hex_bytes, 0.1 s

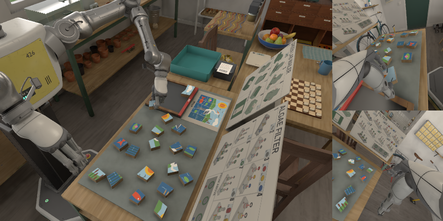R -271 492 322, 0 100 0, 89 0 -46, 104, tips 9 -10 133, 25 112 135, 7 113 135, -11 113 131. L -59 756 805, -27 96 -12, -25 5 97, 26, tips 15 -21 123, 17 -78 123, 7 -48 68, -11 -46 61. Base. Camera 835, 1 70 71, 100 -1 0

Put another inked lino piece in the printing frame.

8008008008008008000008008008008008008008008008008008008007BB8187EE85180170EE64800800800800800800800800800800800800800800800
